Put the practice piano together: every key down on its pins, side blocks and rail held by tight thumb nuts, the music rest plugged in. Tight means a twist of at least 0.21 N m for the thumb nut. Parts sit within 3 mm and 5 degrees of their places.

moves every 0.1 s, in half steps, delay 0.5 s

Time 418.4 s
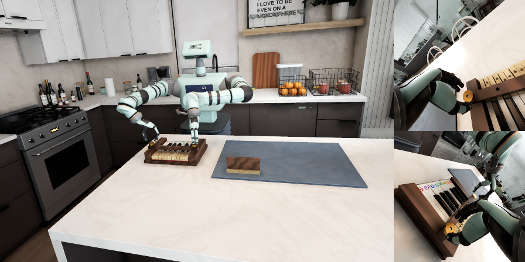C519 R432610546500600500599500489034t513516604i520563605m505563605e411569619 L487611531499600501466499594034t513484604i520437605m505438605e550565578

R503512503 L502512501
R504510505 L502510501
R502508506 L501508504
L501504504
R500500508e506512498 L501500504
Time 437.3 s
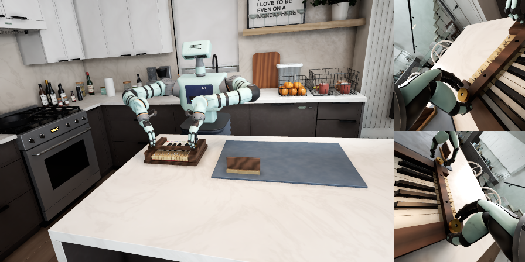C519 R431615547498600500558501418037t512515604i520564605m505564605e392572632 L486615532499600500514500599037t512485604i520435605m505436605e560566578

R506500507501476502500 L504498505499470498500
R506498507
R504496507501498502500 L503498503500498500500
hold
hold
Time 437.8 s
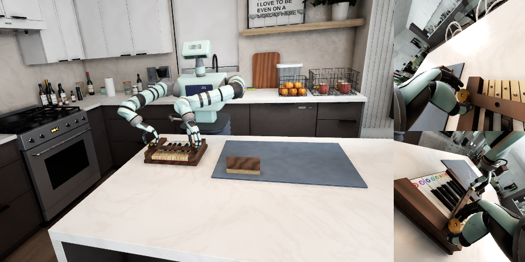C519 R431615546501600499599499483037t512515604i520564605m505564605e410574620 L486616531499600500433500574037t512485604i520435605m505436605e538561580

Rt500503500i500497500m500497500 Lt500497500i500502500m500503500
Rt500505500i500495500m500495500 L501496504t500495500i500504500m500505500
Rm500495500 Lm500505500
Rt500504500i500495500m500495500 Lt500496500i500504500m500505500
Rt500503500i500495500m500495500 Lt500497500i500504500m500505500
Rt500503500i500495500m500495500 Lt500497500i500504500m500505500
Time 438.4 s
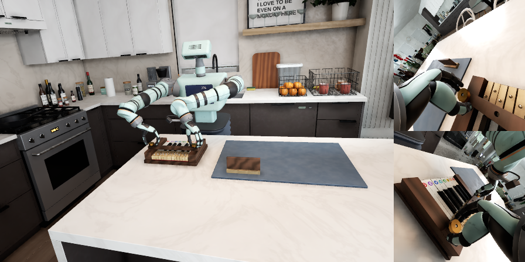C519 R431616546500600500599500490037t512515604i520564605m505564605e412573619 L486616531500600499427500568037t512485604i520435605m505436605e536561581

Rt500503500i500495500m500495500 Lt500497500i500504500m500505500
Rt500499500i500499500m500499500 Lt500501500i500504500m500500499
Rt500504499i500498499m500498499 Li500504500m500500499
Rt501510498i499496499m500497498 Lt500499500i500499500m500502499
Rt501513497i499495499m500495498 Lt501494499i500501499m500505499
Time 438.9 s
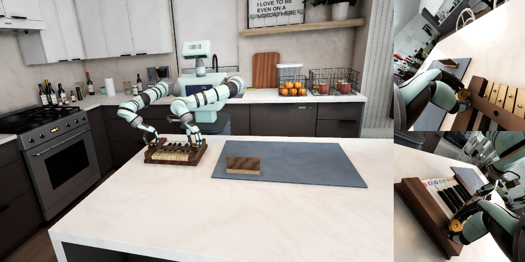C519 R431616546500600500599500490024t513520604i520557605m505557605e412573619 L486616531500600499427500569025t513480604i520441605m505443605e536561581

Lt501490498i499503499m500506499
Rt501512497i499493498m500494498
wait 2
R501496504500526500500 L501498502500536500500
R501496504500552500500 L501498502500574500500
R502496506500566500500 L501498504500590500500
R502496506499572498500 L501498504500594500500t500491498i500504499m500506498e584520494
R501496504498580499500 L501496504501594502500t500490498i500505499m500507497
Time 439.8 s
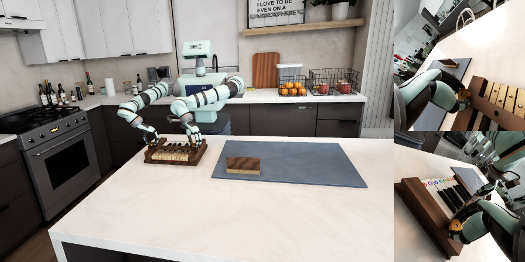C519 R431616546500600500599500490020t512522604i520555605m506554605e412573619 L486616531500600499427500569021t513478604i520444605m505446605e536561581

R501496504498588501500 L501496504501592502500t500489498
R502496506500594500500t504512497 L501496504500590500500
R502496506499598498500 L501496504500586500500
R502496506498594499500 L501498504501582502500
R504496505498586501500 L501498504501582502500
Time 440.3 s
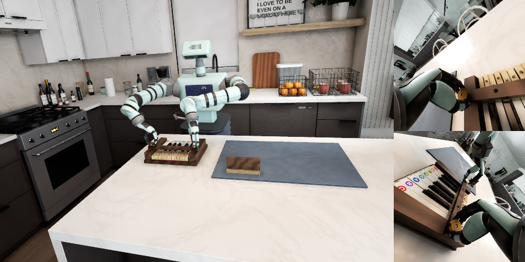C519 R431616546499600500580501440020t511522604i520554605m506554605e394575631 L486616531500600500489500599021t513478604i520444605m505446605e558565578

R504496505500582500500 L501496504501584502500
R503496503500584500500 L501496504500588500500
R503496503500590500500 L501496504500590500500
R503496503499596502500t505511498m499493498 L501496504500588500500
R503496503501598502500 L501498504500584500500
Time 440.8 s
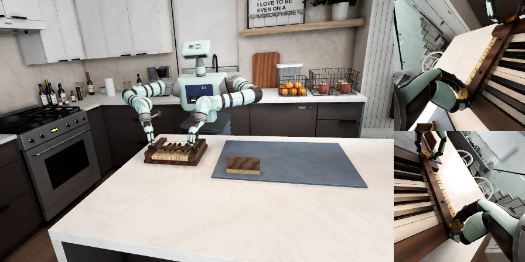C519 R431616546500600500506500400020t511522604i520555605m506555605e391565632 L486616531500600500566500576020t513478604i520444605m506446605e570571580

R503494503501592502500 L502496506498576501500
R505494503501558502500 L502496506498548501500
R505494503499520502500
R503494503499504502500
hold
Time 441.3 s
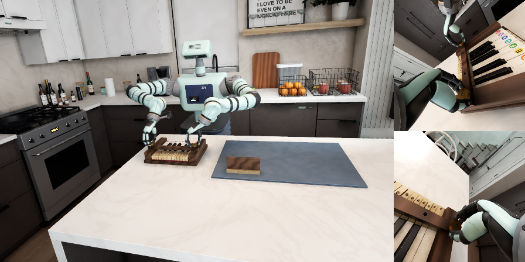C519 R431616546501600500429501429020t512522604i520555605m505554605e405560622 L486616531500600501600500504020t513478604i520444605m506446605e560577579

Rt502509498i499495499m500496499 Lt501492498i499503499m500506498
R503494503500498500500t501503500i500498500m500499500 L502496506500498500500t500497500i500501500m500502500
R503492503500490500500t500499500i500501500m500501500 L502494506500490500500t500501500i500499500m500499500
R503494503500456500500i500501500 L501494504499456498500t500501500m500499500
R503494503500418500500t500498500i500501500m500502500 L501496504499422498500t500501500i500498500m500498500
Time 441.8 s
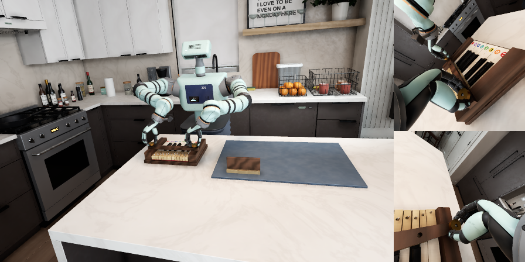C519 R431616547500600500409500458020t513522604i520555605m505554605e412559619 L486616531500600500597500475020t512478605i520444605m506446605e554577579

R501496504500402500500t500497500i500502500e427524542 L502494506498406501500t501502500i500497500m500498500
R499496504500400500500t500494500i500505499m500506499 L501496504499402502500t501505500i500494500m500493500
R501498502499400498500t500494500i500507499m501508499 L501498504499402502500t501506500i500494500m500492499
R501498502499400498500m501507499 L501496504501402502500t500504500m500493499
R496498501499402498500t500498500i500502500m501503500 L499496502501404502500m500497500
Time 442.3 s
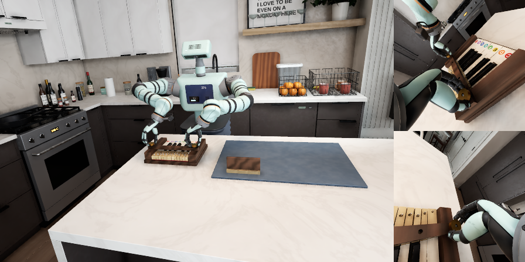C519 R432615547500600500422500438023t513521605i520558606m505557606e404560623 L486616531501600501600499497024t512480605i520443605m506444606e563577579

R496498501499402498500 L499496502498406501500
R498498501499402498500m500499500 L499496502498404499500m500501500
R501498502501400498500 L501496502500402500500
R501498502501400498500 L501496502500402500500
R502498501499404498500 L501498502499402498500e405474503
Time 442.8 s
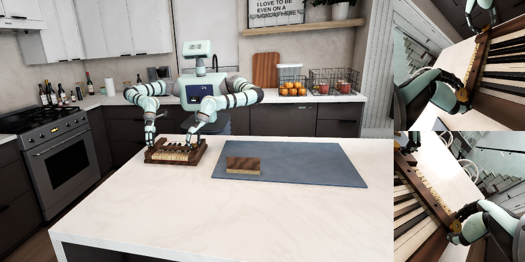C519 R432615547499600500505500400037t513515605i520565605m505565605e390567633 L487616532500600501563499578037t512485605i520436605m506435605e569568579

R502498501500414500500 L501496504499402496500
R503496503500428500500 L501494504499408498500
R504498505501452502500 L501496504499438498500
R506498507501474502500 L504498505499470498500
R506498507
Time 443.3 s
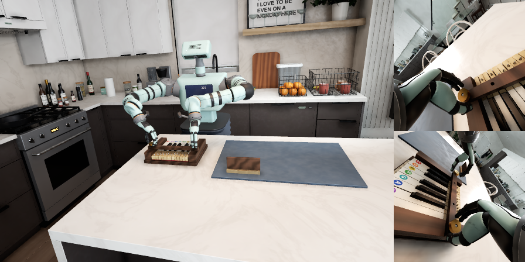C519 R431615547500600500583500444037t513514605i520564605m505565605e398575627 L486616531498600501477499597037t512486605i520436605m506435605e550562579

R504496507501498502500 L503498503500498500500
hold
hold
Rt500503500i500498500m500497500 Lt500496500i500503500m500503500
Rt500505500i500495500m500495500 Lt500494500i500505500m500505500
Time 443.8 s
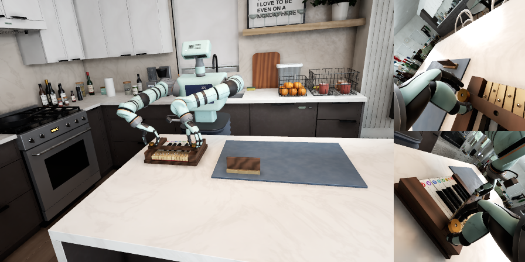C519 R431616546501600500599499489037t513514605i520564605m505565605e413573619 L486616531500600499427500569037t512486605i520436605m506435605e536559581

Rt500505500m500495500 Li500505500m500505500
Rt500505500i500496500m500495500 L503496503t500494500i500505500m500505500
Rt500505500i500496500m500495500 Lt500495500i500505500m500505500
Ri500496500m500495500 Lt500499500i500505500m500505500
Rt500499500i500496500m500495500 Li500505500m500505500
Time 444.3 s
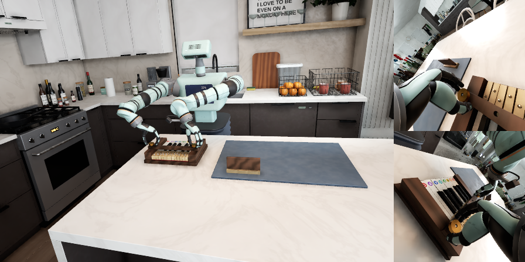C519 R431616546500600500599500490033t513516605i520562605m505562605e413573618 L486616531500600500427500568032t512483605i520438605m506438605e536559581

Ri500496500m500499500 Lt500496499i500501500m500501500
Rt500504499i500499500m500499499 Lt501490498i499503499m500502499
Rt501510498i500499500m500498499 Lt501485496i499504498m499503498
Rt501515497i499497499m500495498 Lt501485496i499506498m499505498
Rt501511498i499497499m500496499
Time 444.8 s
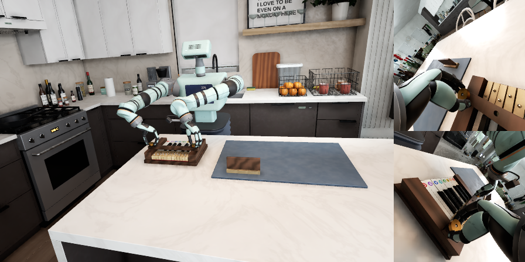C519 R431615546500600500599500490023t513520605i520556605m505556606e413573618 L486616531500600500427500568023t512480605i520444606m506444606e536559581

Ri499496499m500495499 Lm500506498
hold
hold
R504496505500526500500m499495498 L502496501500536500500
R504498505500552500500t502510498 L502496501500576500500
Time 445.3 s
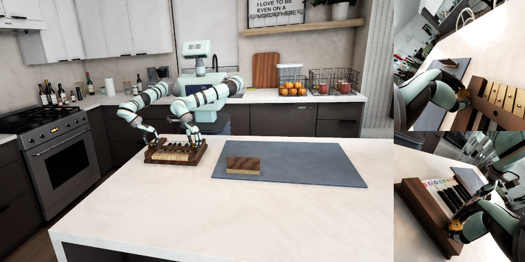C519 R431615546500600500599500490021t512522605i520556605m506555605e413573618 L486616531500600500427500568021t513478605i520445605m505444605e536559581

R504498505498566501500t502512497i500496499 L503496503500592500500
R504496505498574501500t502513497i500495499m500494498e431498543 L503496503500594500500
R503496503500580500500 L503496503501594502500
R503498503499586498500 L503496503501594502500
R504496505499594498500t503513497 L503496503499590502500
R504496505499598498500 L502496501499586502500
R503496503498592501500 L502496501501584502500
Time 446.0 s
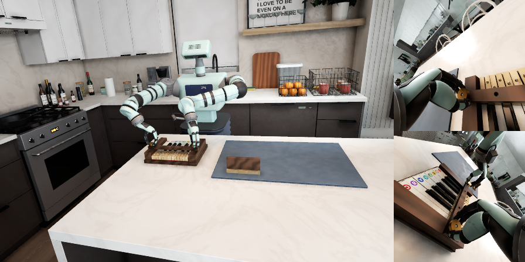C519 R431615546499600500584501446020t512522605i520555605m505555605e396575629 L486616531501600500481500598020t513478605i520445605m505445605e553563578

R503496503498586501500 L503496503501582502500
R503498503500584500500t504512497i499494498m500493497 L502496501501584502500t499487497
R505498503500586500500 L502496501501588502500
R503496503501590502500 L501496502499588502500
R503496503501596502500 L501496502499588502500
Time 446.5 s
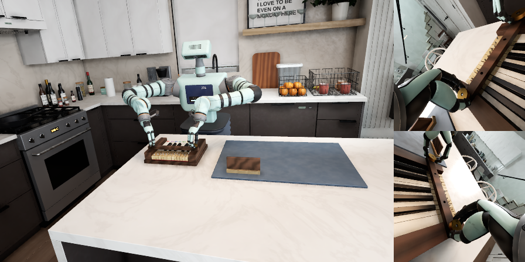C519 R431616547500600500514500401020t511523605i520555606m505556606e390565633 L486616531500600500560499580020t514477604i520445605m505444605e569569580

R504496501499598502500 L501496502500586500500
R504496501499592502500 L501496502500578500500
R503496503501558502500 L499496504501548502500t498488496i499507498
R503496503501520502500
hold
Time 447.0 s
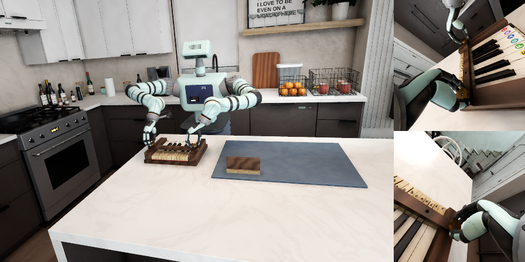C519 R431616547501600501436501423020t513523605i521556605m505556605e401559625 L487616531500600500599500512020t514477605i520444605m505444605e565576579

hold
hold
hold
L501494502
hold
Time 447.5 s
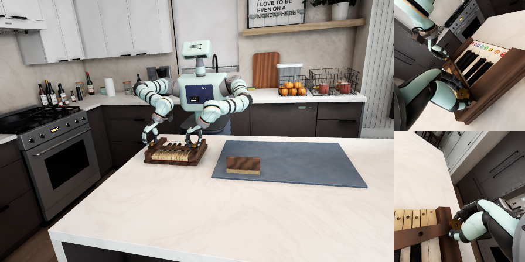C519 R431616547500600500409500458020t513523604i521556605m505556605e412557619 L486616531500600501597501475020t512477604i520445605m505444605e555577579

hold
R501494502t502508498i498494498m500494498 L499494502t499491498i499505499m500505498
R501494502500490500500t501503499i499498499m500498499 L499494502500492500500t500497500i500502500m500502500
R501496502500454500500t500499500i500501500m500501500e465502517 L499494502499458498500t500501500i500499500m500499500
R501496502500418500500t500499500i501501500m500502500 L501494502499422498500i500498500m500498500
R501496504500402500500t500499500i501502500m500502500 L501494504498406501500t500501500i500498500m500497500
R499496504499400498500t500498500i500502500m500502500 L501496504499402502500t500502500i500498500m500497500e551464504
R499496502499400498500t500494500i500505500m500505500 L499498504499402502500t500506500i500495500m500495500
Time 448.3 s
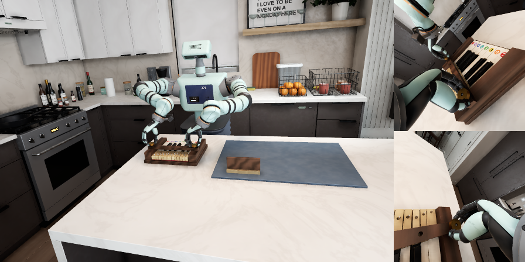C519 R431616547500600500410500456020t513523605i520556605m505556605e411557619 L486616531500600501597500476021t512478605i520445605m505444605e555577579

R499498502499402498500t500493500i499506500m500507500 L499498504501404502500t501507500i500494500m500495500
R498498501499402498500m500505500 L499496504501404502500t501505500m500496500
R496498501499402498500i499502500m500502500 L499496502500406500500t501502500i499497500
R498498501499402498500 L501496502500404500500
R500496500499402498500 L501496502500402500500
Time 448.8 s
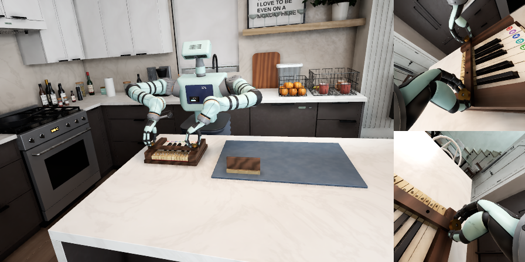C519 R432615547499600501468500405026t513521605i521559605m505559605e393562630 L486616531501600500586499550027t512481605i521442605m505441606e570570580

R500496500501402498500 L501496502499402498500
R501498502499402498500 L501498502499402498500
R503498503499412498500 L501498504499400498500
R503498503500428500500 L501496504501406498500
R506498505501452502500 L501496504501438498500
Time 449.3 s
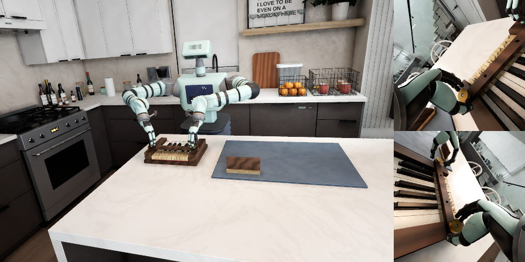C519 R431615547499600500557501418037t513515605i520564605m505565606e391572632 L486615531499600501514500599037t513486605i520436605m505436606e559562578

R506500507501474502500 L504498505499470498500
hold
hold
hold
R502496506501500502500
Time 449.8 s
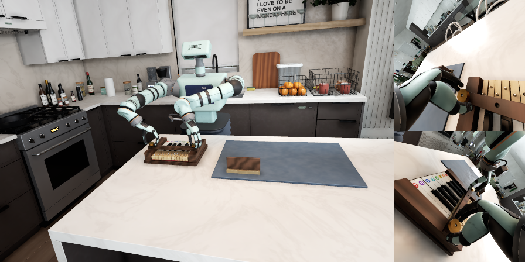C519 R431615546501600500598499482037t513514605i520564605m505565606e410574620 L486616531499600500433500574037t513486605i520436605m505436606e537558581

hold
L501496504500498500500
L503496503
Rt500506500i500495500m500495500 Lt500494500i500505500m500506500
hold
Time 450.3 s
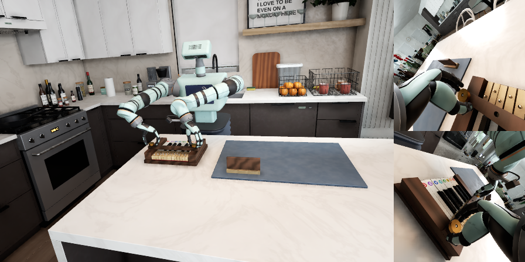C519 R431616546501600500599499490037t513514605i520564605m505565606e412573619 L486616531500600499427500569037t513486605i520436605m505436606e536558581

Ri500495500m500494500 Lt500494500i500505500
Rt500505500i500495500m500494500 Lt500495500i500505500m500506500
Rt500504500i500495500m500494500 Lt500495500i500505500m500506500
Rt500499500i500495500m500494500 Lt499500500i500505500m500506500
Rt500499500i500495500m500499500 Lm500500499
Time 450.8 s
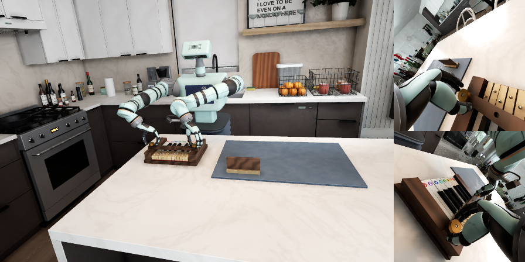C519 R431616546500600500599500490033t513517605i520562605m505562606e412573619 L486616531500600499427501568033t513484605i520438605m505439606e535558581

Rt500504499i500499500m500498499 Lt500494498i500502499m500503498
R502498506t501511498i500498499m500497498 Lt501488497i500503499m500505498
Rt501514497i500497499m500495498 Lt501486497i499504499m500506498
Rt501511498m500496499 Lt501490498i499504499m500505499
Ri499496499
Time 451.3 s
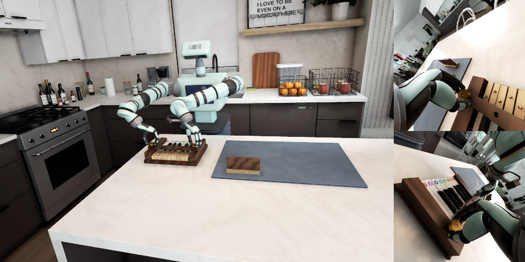C519 R431616546500600500599500490023t513520605i520556606m505555606e412573619 L486616531500600499427501568023t513480605i520444606m505445606e535558581

Rm500495498
Rt501512497i499495498m500494498 Lm499506498
Rt502513497
hold
Ri499495499
L503498503
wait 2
R503496503500526500500 L502498501500538500500
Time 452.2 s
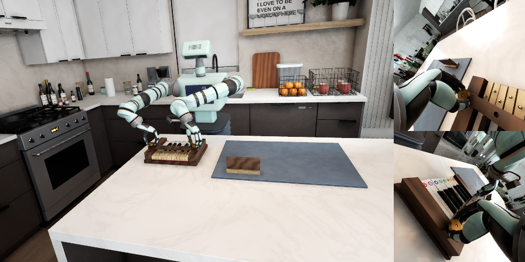C519 R431616546500600500599500490020t512522605i520555605m505554605e412573619 L486616531500600499427501568021t513478605i520444605m505445606e535558581

R504496505500554500500 L502498501502576499500
R502496506498566501500 L503498503500592500500t500489497i500504499
R502498506498574501500 L503498503501594502500t499488497i500505499
R504496505499582498500 L503498503501594502500t498487497m501506498e583522498
R503496503499588498500 L503498503500594500500t498488497
R501496504499594498500 L503498503498590501500
R504496505499596498500 L504498501499586502500
R504496505498590501500 L504498501501584502500
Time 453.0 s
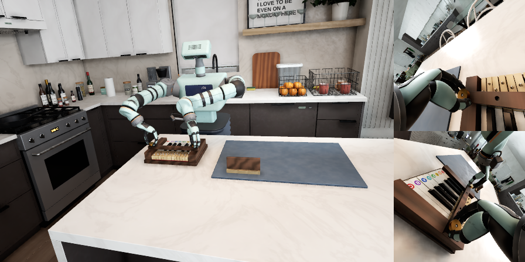C519 R431616546499600500588501452020t512522605i520555605m505555606e396575629 L486616531500600500472500596020t515478604i520445605m505445606e553561578

R503496503498584501500 L502498501501582502500
R503496503500582500500t504512497i499493498m499492497 L502496501501584502500
R503496503500586500500 L502496501500586500500
R503496503501592502500 L502498501500588500500
R503496503501596502500 L502498501501588502500
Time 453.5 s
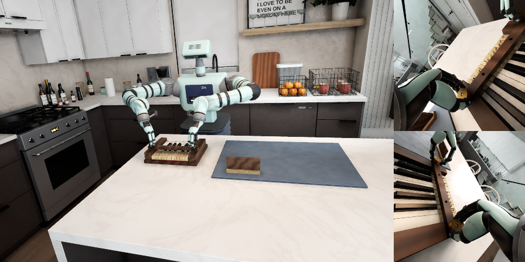C519 R431616547500600501521501402020t511523605i520556605m505556606e390566634 L486616531500600500553500585020t514477605i521445605m506444606e569567580

R502496501501598502500 L502496501501586502500
R502496501501592502500 L502496501501578502500
R503494503499558504500 L501498504498548501500t497489497i498506498m499508497
L501498504498518501500
hold
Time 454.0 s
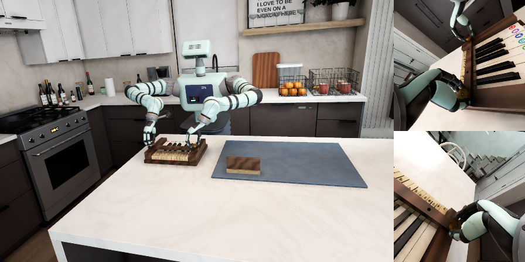C519 R431616547501600500443501418020t513523605i520556605m504555606e401560625 L486616531501600501598499521020t515477605i521445606m506444606e565575579

R503496503500500500500
R502496501t501508498i499494499m501495499 Lt498492498i500505499m500506498
R501494502t500503499i500498499m500498499 L501496504500498500500t499497499i500501499m500502499
R501494502500490500500t500499500i500501500m500501500 L501494504500490500500t500501500i500499500m500499500
R501496502500454500500t500499500i500501500 L501494502499458498500t500501500i500498500m500498500
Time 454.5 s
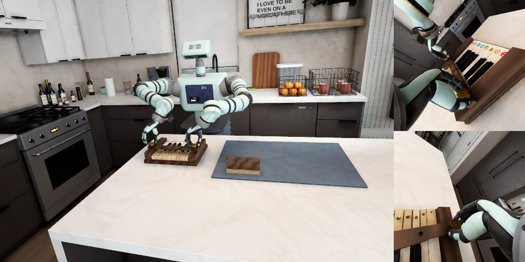C519 R431616547500600500409500458020t513523605i520556605m504555605e412558619 L486616531499600500597501475020t514477604i520445605m505444606e555576579

R501496502500418500500t500498500i500502500m500502500e435512534 L501496504499422498500t500502500i500498500m500498500
R501494504500402500500t500498500i500502500m500502500 L502496506500406500500t500502500i500498500m500498500
R501494504499400498500t500494500i500506500m500506500 L502496506501402502500t500505500i499495500m500494500
R499498502499400498500t500494500m500508499 L501498504501402502500t499506500i500493500m500494500
R497498503499400498500m501507499 L499498502499404502500i500495500
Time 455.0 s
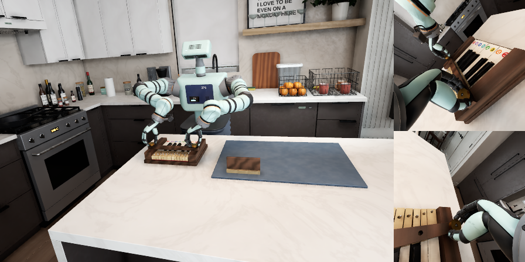C519 R431616547500600500417500444023t513522605i520558605m504557606e408558621 L486616531500600500599500489024t514479605i520443605m505443606e559576579

R496498501499402498500t499497500m501503500 L499496502499406502500i500498500
R498498501499402498500m501500500 L499496502500406500500
R498498501499400498500 L499496502500404500500
R498498501499400498500m500499500 L499496502500402500500e425470495
R501498502499402498500 L501496502499402498500
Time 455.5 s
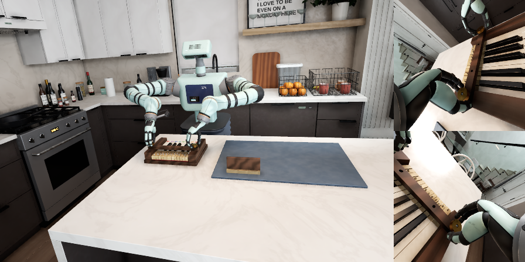C519 R432615547499600501496501400036t513516605i520564606m505565605e391564632 L487616532500600500569500572036t514484605i520436605m505436606e570567580

R503498503501404498500 L501496502499402498500
R502496501500414500500 L501496504499402498500
R504496501500428500500 L503496503501406498500
R506498505501452502500 L503496503501436498500
R506500507501476502500 L502498506499470498500
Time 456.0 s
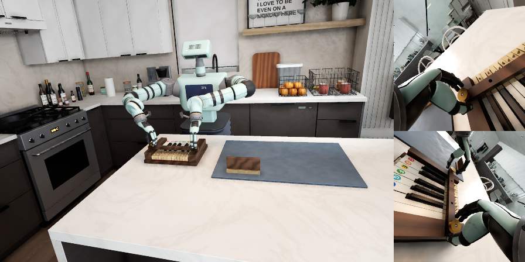C519 R431615547500600500578500437037t513514605i520564606m505565605e394574630 L486616531499600500486500599037t513485605i520436605m505436606e554559579

R504498507501490502500
L504498505502498499500
hold
L501498502500500500500
Rt500503500i500496500m500497500 Lt499496500i500503500m500504499
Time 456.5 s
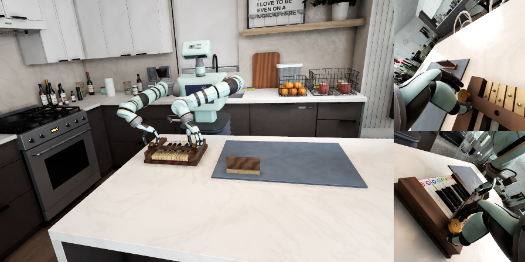C519 R431616546501600500599499488037t513514605i520564606m505565605e412573619 L486616531500600499428500569037t513485605i520436605m505436606e536557581

Rt500505500i500494500m500495500 Lt499494500i500505500m500506499
Rt500506500m500495500 Li500505500
Rt500505500i500494500m500495500 Lt500495500i500505500m500505500
Rt500505500i500494500m500495500 Lt500495500i500505500m500505500
Rt500505500i500494500m500495500 Lt500495500i500505500
